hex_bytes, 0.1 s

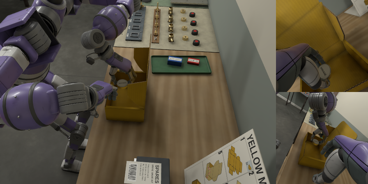R -117 612 542, 7 98 16, 39 -18 90, 62, tips 15 9 124, 21 86 125, 4 85 125, -13 86 121. L -59 702 749, 0 100 0, -100 0 6, 41, tips 15 -18 124, 24 -74 125, 6 -73 125, -10 -43 56. Base. Camera 813, 1 71 70, 100 -1 0

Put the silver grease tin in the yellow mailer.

8008008008008008005AC8008008008008008008008008008008008007FA8018C3800800800BAD800800800800800800800800800800800800800800800
